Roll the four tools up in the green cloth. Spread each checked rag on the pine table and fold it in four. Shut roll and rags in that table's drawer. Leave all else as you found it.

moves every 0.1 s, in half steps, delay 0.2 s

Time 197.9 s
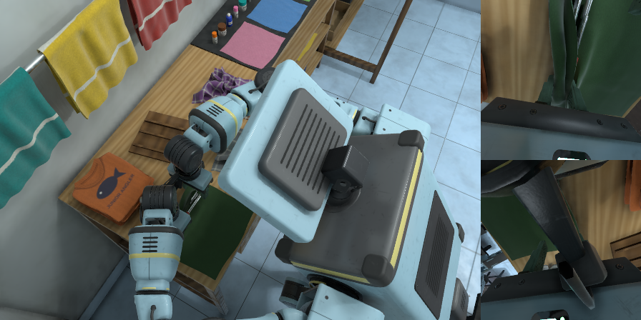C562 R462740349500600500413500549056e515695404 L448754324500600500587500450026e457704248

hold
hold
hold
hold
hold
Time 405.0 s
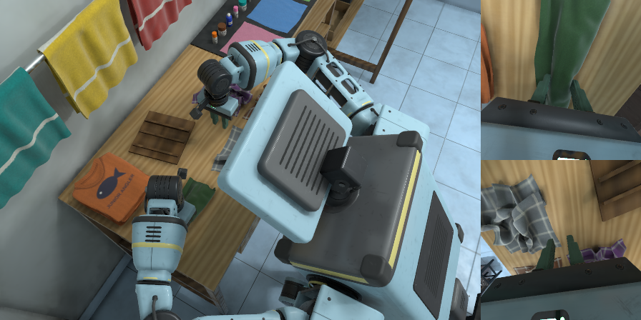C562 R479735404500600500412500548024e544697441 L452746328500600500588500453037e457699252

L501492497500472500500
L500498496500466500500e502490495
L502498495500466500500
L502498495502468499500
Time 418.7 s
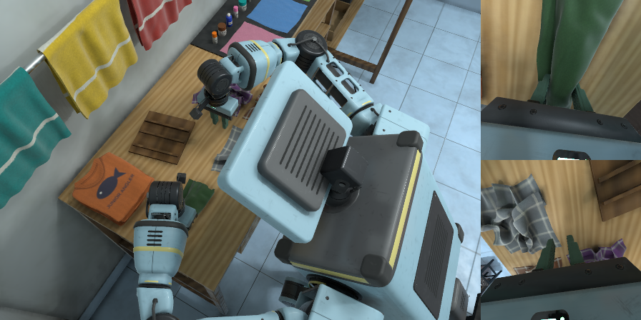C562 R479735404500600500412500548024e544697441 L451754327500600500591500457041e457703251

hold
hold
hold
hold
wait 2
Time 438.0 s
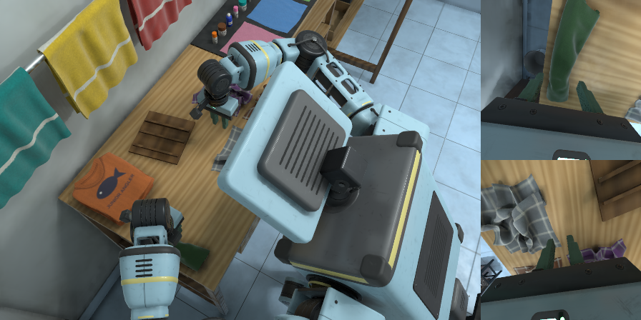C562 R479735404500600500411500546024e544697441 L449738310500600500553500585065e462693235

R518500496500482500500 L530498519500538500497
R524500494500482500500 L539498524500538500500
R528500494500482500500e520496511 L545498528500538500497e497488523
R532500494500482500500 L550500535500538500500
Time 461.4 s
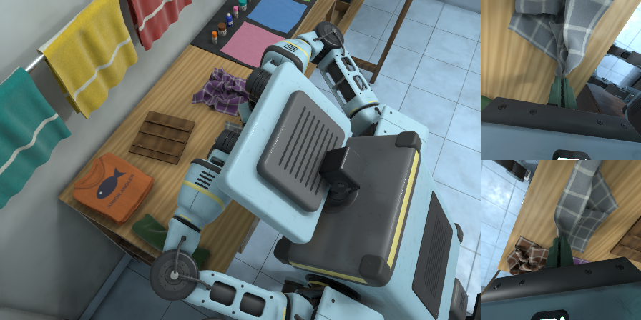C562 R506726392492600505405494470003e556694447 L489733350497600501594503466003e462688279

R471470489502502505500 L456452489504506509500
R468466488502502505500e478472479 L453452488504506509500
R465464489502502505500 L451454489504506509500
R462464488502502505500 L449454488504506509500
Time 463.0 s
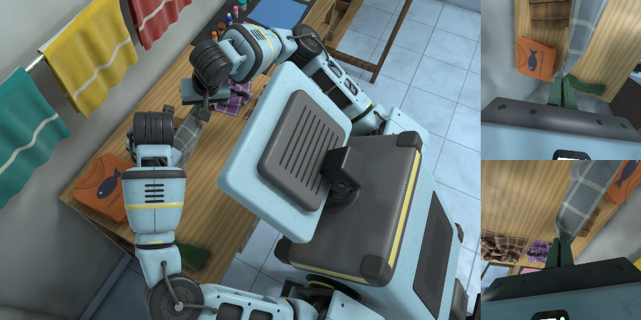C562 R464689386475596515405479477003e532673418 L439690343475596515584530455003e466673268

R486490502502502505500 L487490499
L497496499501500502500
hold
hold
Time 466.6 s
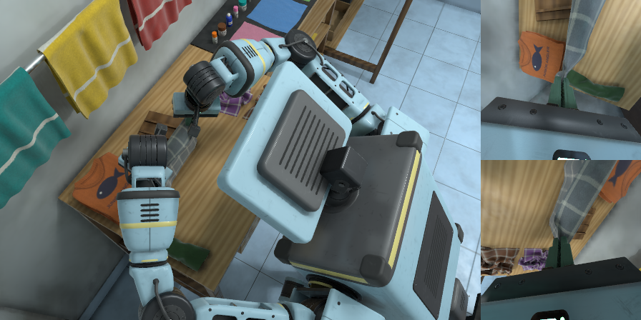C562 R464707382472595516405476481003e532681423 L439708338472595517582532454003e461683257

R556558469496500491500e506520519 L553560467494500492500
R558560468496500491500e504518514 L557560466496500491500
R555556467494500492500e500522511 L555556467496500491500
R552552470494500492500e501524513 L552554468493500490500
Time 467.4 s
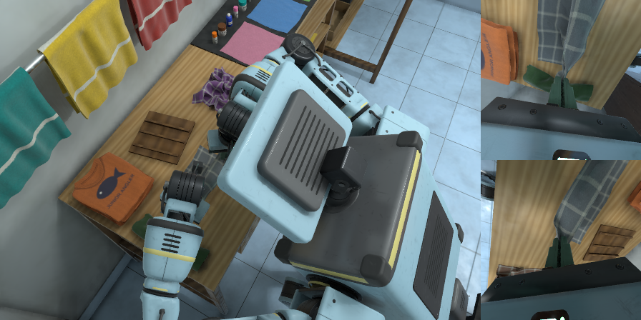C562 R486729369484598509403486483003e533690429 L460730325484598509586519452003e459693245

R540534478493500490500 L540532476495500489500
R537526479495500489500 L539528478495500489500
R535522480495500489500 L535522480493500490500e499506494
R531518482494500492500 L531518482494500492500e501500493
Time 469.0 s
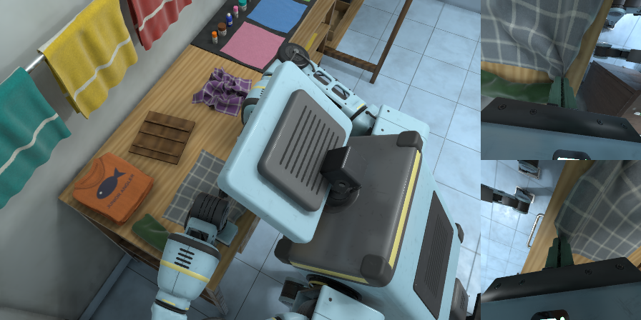C562 R506743358500600500402500479003e531698430 L480744313500600500587500451003e459699240

R497534503e502512504 L496534502
R495540504 L495538502
R495534504 L496534502
R497524503 L498526501
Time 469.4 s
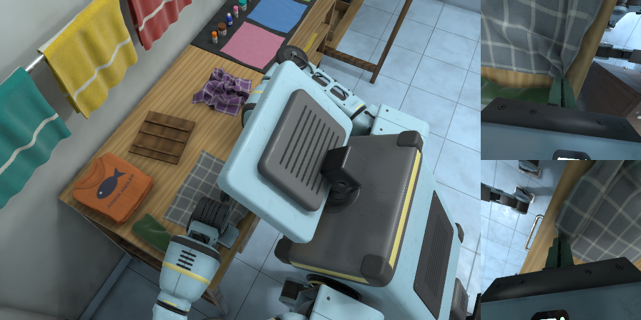C562 R505750358500600500402500478003e531702430 L480751313500600500587500451003e459702240

R499512503 L498512501
hold
hold
R500502500
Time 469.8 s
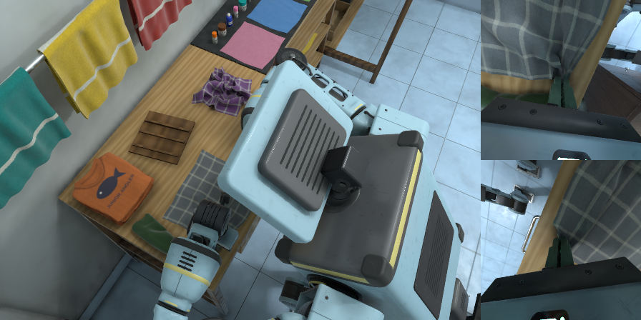C562 R505753358500600500402500478003e531704431 L479754313500600500587500451003e459704240

hold
hold
R501502502500500500507 L499502498500500500510
R503502501500500500514 L501502497500500500512
R505502502 L503502497
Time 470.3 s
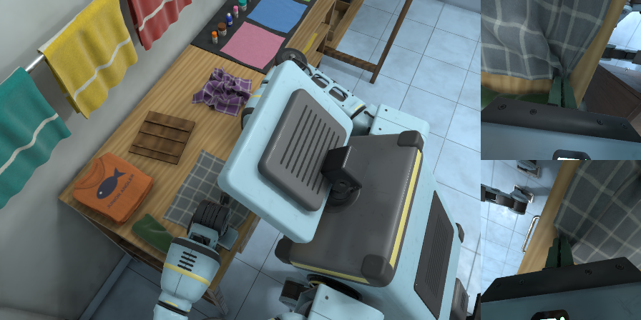C562 R505753358500600500402500478011e531704431 L479754313500600500587500451013e459704239

R508502503500500500506 L507502497500500500505
R512502501 L509502496
R512502501502500499507 L509502496499500498506
R510502502 L508502494
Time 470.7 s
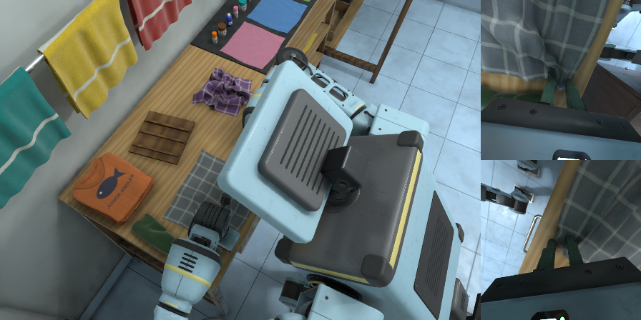C562 R506753359499600500402499478023e531704432 L480754313500600500587500451020e459704239

R510502502500500500506 L508502494500500500506
R509502500 L507502497
R504498500499500498497 L504500500
R503486501 L502486499
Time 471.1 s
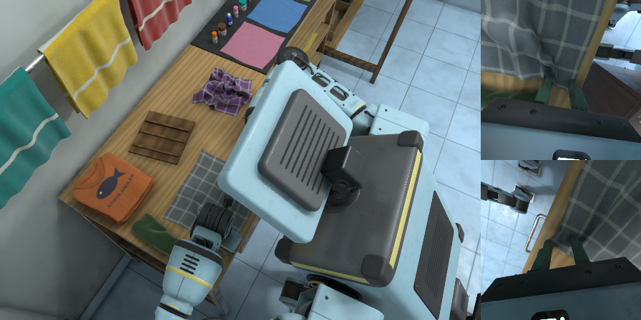C562 R508753359500600500402500479036e532704432 L482754312500600500587500451032e459704238

R500470500500500500500 L500468500
R498458501 L498458501
R495458502500502500500 L497458503e503470501
R484470509500512500500 L484470509
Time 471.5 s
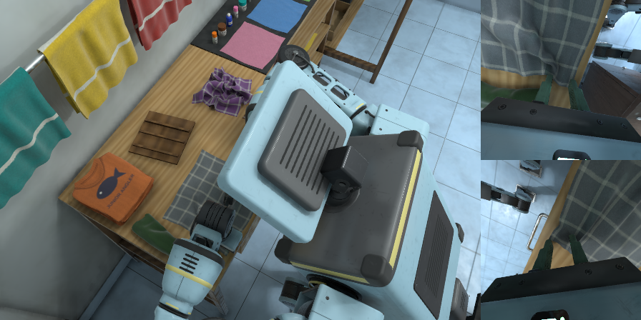C562 R508746360500600500402500479033e532701432 L482747312500600500587500451032e459701239

R471484517500524500500e509482505 L471484517
R451490533500530500500e510490507 L451490528
R434492545500532500500e508500508 L436492539500498500500
R419494554500532500500e504502505 L423494548
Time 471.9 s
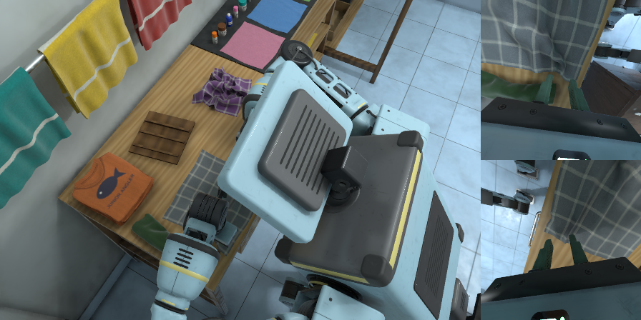C562 R500743365500600500400500497033e534698433 L474744316500600500587500451032e459698241

R410492558501532502500 L412492552
R409496560500530500500 L410496553
R410498560500530500500 L410496553
R417498554503532501500 L418498547
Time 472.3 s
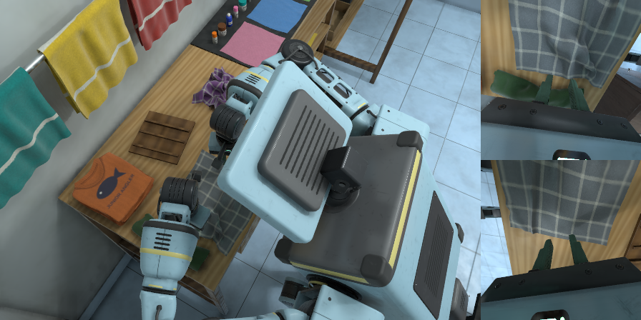C562 R481741378500600499402501521033e534699433 L455742328501600500587499451032e457699251

R428498545503532501500e483494481 L428498541501498502500e501494546
R447500533501530502500e486494484 L448498530
R464500523501528502500e491496489 L468498521
R483500510501518502500 L485500511
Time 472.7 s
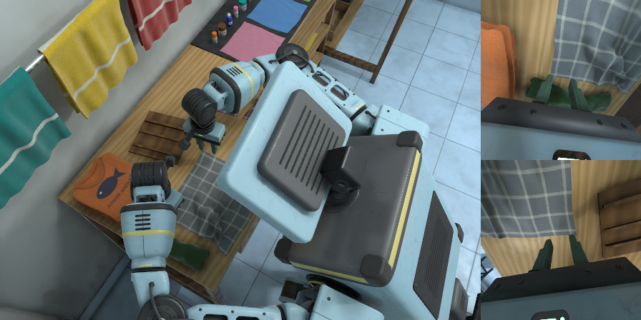C562 R468740386500600500409500541033e530698429 L442741335501600500588499452032e457698261

hold
R500500500
hold
R500502500 L500502500
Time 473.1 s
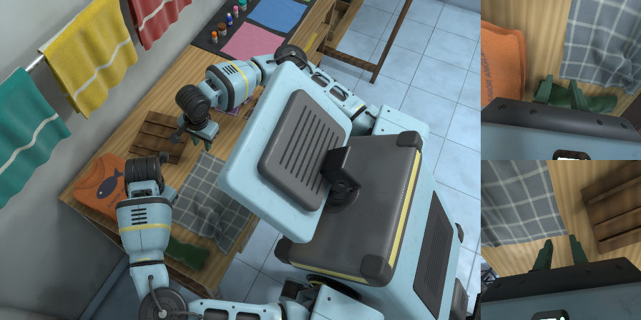C562 R465740388500600500412500548033e529698428 L440741337500600500588500452032e457698263

R501508497 L501508497
R503516497 L506518493
R504528494500498500500 L509528490
R508538492 L512536488
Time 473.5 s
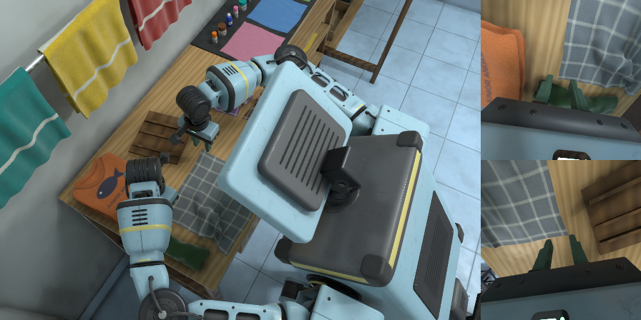C562 R466742387500600500412500548033e529699429 L440743336500600500588500452032e457699262

R508540492 L513540485
R508538492 L513540485
R505530491500498500500 L510532489
R504520494 L508522492
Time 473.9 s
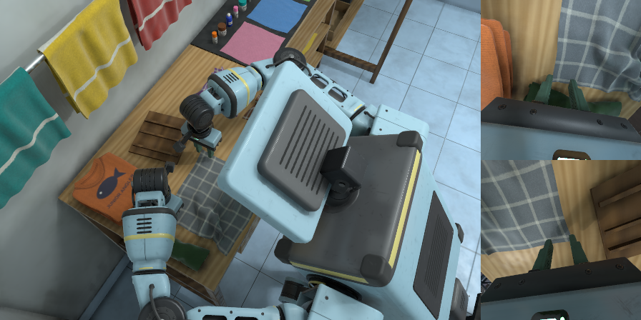C562 R467751385500600500412500547033e530703430 L444753333500600500588500452032e456704258

R503510497 L505510496
R500504500500500500497
R500504500500500500496
hold
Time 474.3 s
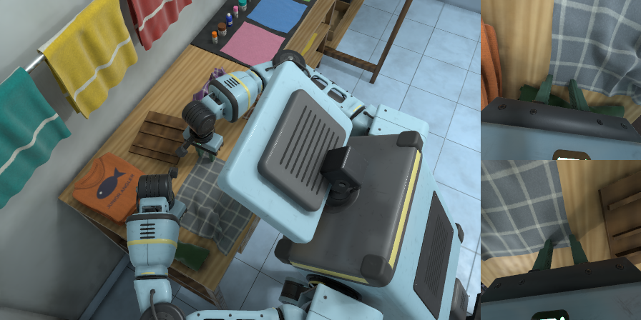C562 R468753385499600500411499546029e530705430 L444754332500600500588500452032e456706256

R500504500499500498503
hold
hold
R500504500500500500500
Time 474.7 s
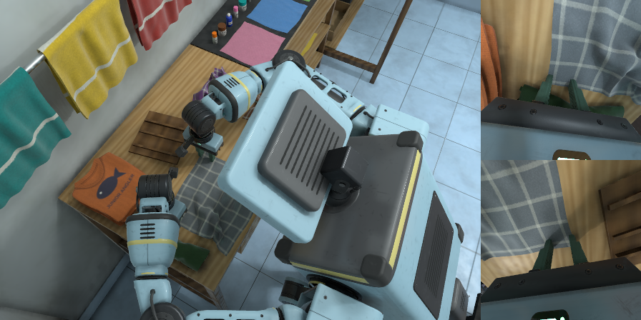C562 R468753385500600500411500546032e530705430 L444754332500600500588500452032e456706256

hold
R498504501 L497502503
R496504502 L492502506
R495504502 L486502508
R495504504 L481502511
R494504505 L480502513
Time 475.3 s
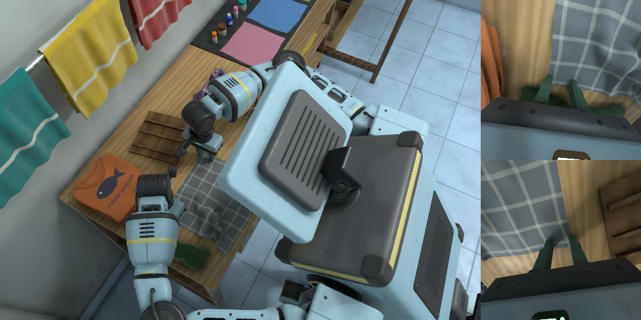C562 R467753385500600500411500546032e529705430 L442754333500600500588500452032e456706257

R492504506 L480502513
R494504505 L482502513
R494502505 L483500510
R494494505 L488492508e501488508
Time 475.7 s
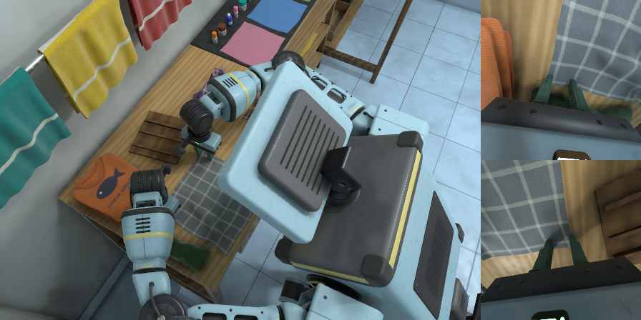C562 R466753386500600500411500546032e529705429 L439754336500600500588500452032e456706261

R493486503e498486496 L492484506
R493478503 L495476502
R495478502 L498478501
R498486501 L498486501
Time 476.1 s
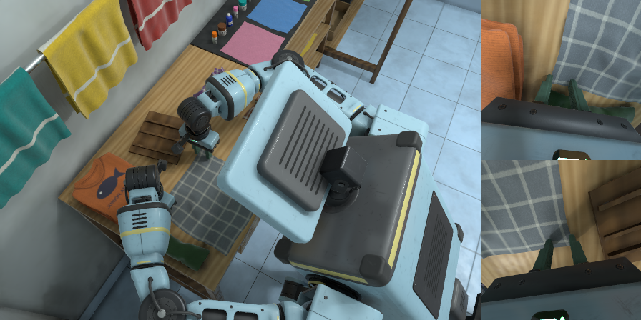C562 R464750387500600500411500546032e528703428 L437751337500600500588500452032e456704263

hold
hold
hold
R501510502 L500510500500502500500
R500520504500498500500 L499520498500504500500
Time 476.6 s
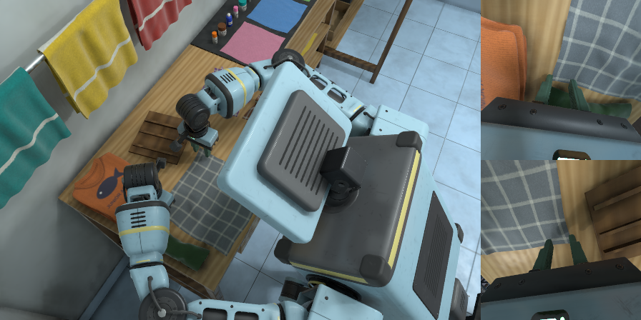C562 R464749387500600500411500546032e528702428 L436750337500600500588500452032e457703263

R500524504 L498526496500504500500
R502522504500498500500 L498524496500504500500
R502514504500498500500 L499514498
R501506502500498500497
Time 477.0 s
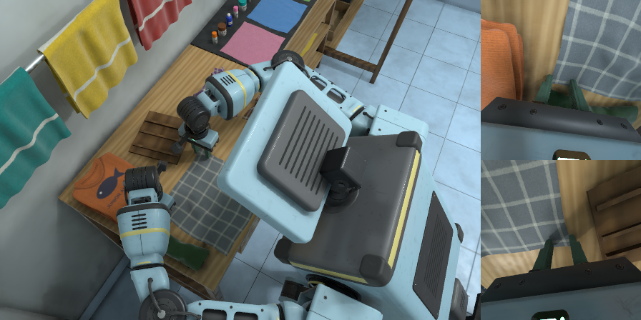C562 R464753387500600500411500545032e529705429 L436754336500600500586500449032e456705262

R500506500500500500496 L500504500500500500497
hold
hold
hold
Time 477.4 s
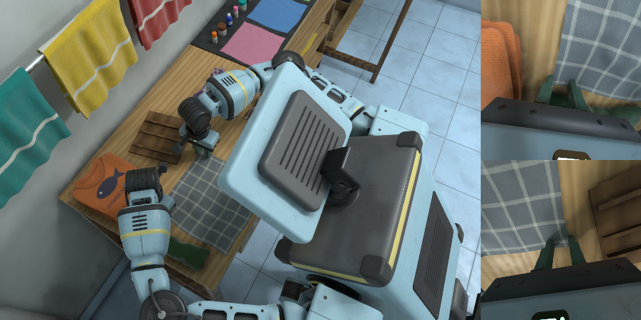C562 R464753387499600500411499545028e529705429 L436754336500600500586500449029e456706262

hold
R502506499499500498497 L502504499500500500497
R505506498500500500506 L505504496500500500506
R507506497500500500506 L506504495500500500506
R507506497499500498506 L507504497499500498506
R507506497501500497506 L505504498499500498506
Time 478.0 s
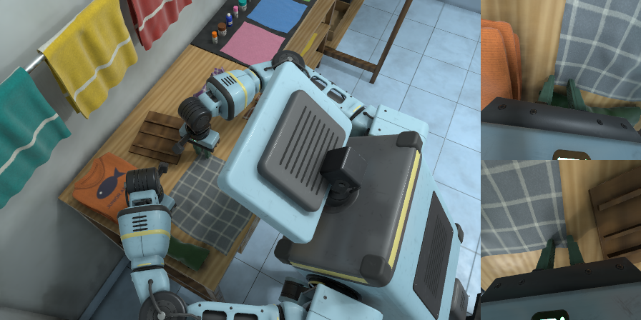C562 R465753387499600500411499545021e529705430 L437754336500600500586500449022e456706261

R507506497502500499506 L505504498500500500506
R505506498500500500506 L505504496500500500506
R505506498499500498506 L505504496500500500506
R504506498499500498506 L503504497498500501506
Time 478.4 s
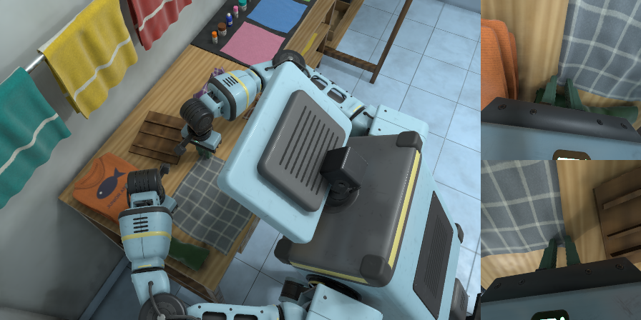C562 R466753386499600500411499545014e530705430 L438754335500600500586500449014e456706260

R504506498499500498506 L501504497497500499506
R504506500500500500508 L501504497499500498508
hold
L499504498500500500490
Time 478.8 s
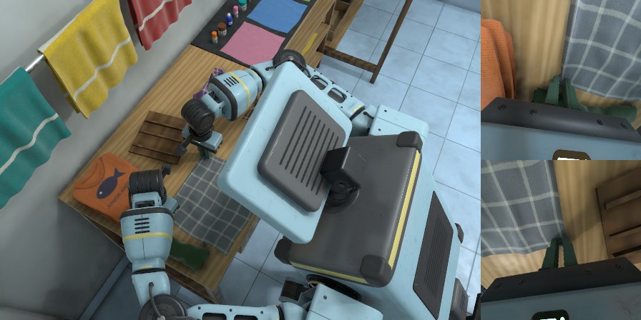C562 R467753386499600500411499545010e530705430 L439754335500600500586500449009e456706260

R500506500501500497506 L499504498498500501506
hold
R503506501500500500506 L501504497
R503506501500500500500
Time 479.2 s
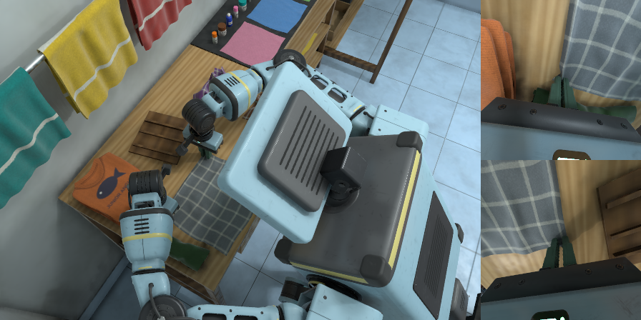C562 R467753386500600500411500545009e530705430 L439754335500600500586500449005e456706260

R502506499499500498506 L500504500500500500497
hold
R501506502501500497506 L499504498
hold
